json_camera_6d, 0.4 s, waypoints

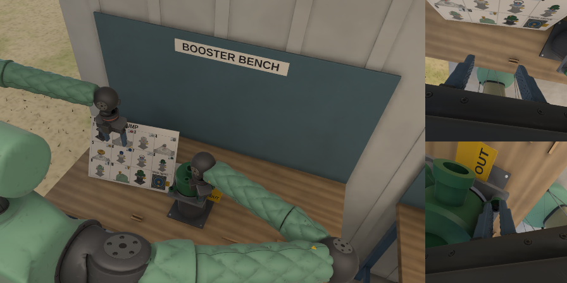R -48 213 1289, -7 65 76, 29 74 -60, 12. L -388 -4 1320, -4 71 70, 94 27 -22, 68. Base. Camera 1997, 4 -71 -70
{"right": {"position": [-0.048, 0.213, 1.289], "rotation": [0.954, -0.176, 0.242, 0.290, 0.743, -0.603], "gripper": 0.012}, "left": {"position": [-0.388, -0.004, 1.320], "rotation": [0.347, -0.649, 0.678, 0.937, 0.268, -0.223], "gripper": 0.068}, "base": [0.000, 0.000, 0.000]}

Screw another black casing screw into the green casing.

{"right": {"position": [-0.048, 0.213, 1.289], "rotation": [0.831, 0.462, -0.310, -0.552, 0.608, -0.572], "gripper": 0.000}, "left": {"position": [-0.388, -0.004, 1.320], "rotation": [0.347, -0.649, 0.677, 0.937, 0.268, -0.223], "gripper": 0.068}, "base": [0.000, 0.000, 0.000]}
